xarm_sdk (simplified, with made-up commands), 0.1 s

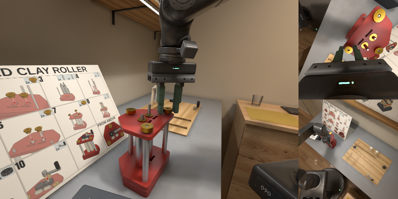R 439 -176 169, 0 0 -100, 100 6 0, 32. Base. Camera 561 150 291, -20 -94 -28, -98 19 4
arm.set_servo_cartesian([439.5, -175.8, 169.3, -179.8, 0.2, 93.4])
arm.set_gripper_position(251)
base.move(0.0, 0.0, 0.0)

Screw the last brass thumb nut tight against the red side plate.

arm.set_servo_cartesian([439.4, -175.6, 169.8, -179.8, 0.1, 121.9])
arm.set_gripper_position(4)
base.move(0.0, 0.1, 0.0)
